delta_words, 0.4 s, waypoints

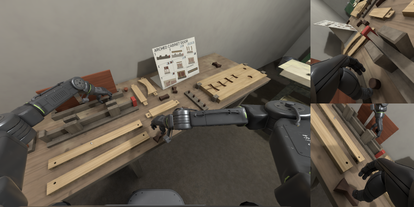R 16 518 282, -1 100 0, -76 -1 66, 34, tips 13 16 104, 20 62 105, 5 63 105, -8 34 55, -17 33 50. L -319 522 498, -8 99 11, -82 0 -58, 41, tips 13 -12 104, 20 -66 105, 5 -66 106, -8 -34 56, -18 -33 50. Base. Head 0 48. Camera 584, 0 74 67, 100 0 0

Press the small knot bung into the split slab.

R right 3 down 40 near 13 tipaway 0 close 1t500500500i500499500m500499500r500500500l500500500 L left 2 down 36 away 3 tipaway 0 open 1t500500500i500500500m500500500r500500500l500500500 B500500500 E500499
